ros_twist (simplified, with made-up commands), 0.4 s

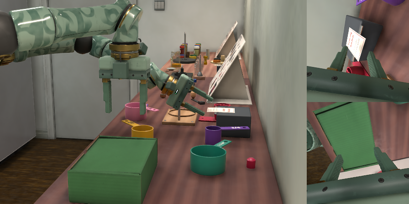R 576 -26 187, 1 -2 -100, 100 0 1, 72. L 723 439 87, 89 4 -46, -46 -4 -89, 46. Base. Camera 841 -965 438, -20 95 -24, 98 21 0

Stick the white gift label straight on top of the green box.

right_twist: {linear: {x: 0.000, y: 0.000, z: 0.000}, angular: {x: 0.00, y: 0.00, z: 0.00}}
right_gripper: {position: 0.072}
left_twist: {linear: {x: 0.024, y: 0.001, z: -0.002}, angular: {x: 0.00, y: 0.00, z: 0.00}}
left_gripper: {position: 0.046}
cmd_vel: {linear: {x: 0.000, y: 0.000}, angular: {z: 0.000}}
